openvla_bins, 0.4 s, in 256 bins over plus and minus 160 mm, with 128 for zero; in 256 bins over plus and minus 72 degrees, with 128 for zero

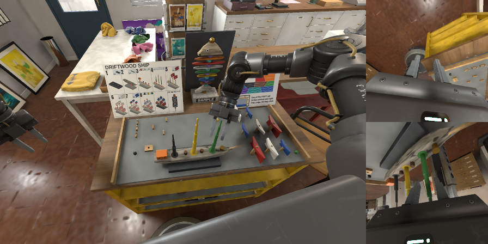R 137 55 585, -27 95 12, 92 29 -25, 35. L -530 82 523, 11 70 70, 55 -64 54, 35. Base. Camera 1453, 0 -64 -76

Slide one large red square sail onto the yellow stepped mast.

161 83 110 128 128 128 81 128 128 128 128 128 128 81 128 128 128
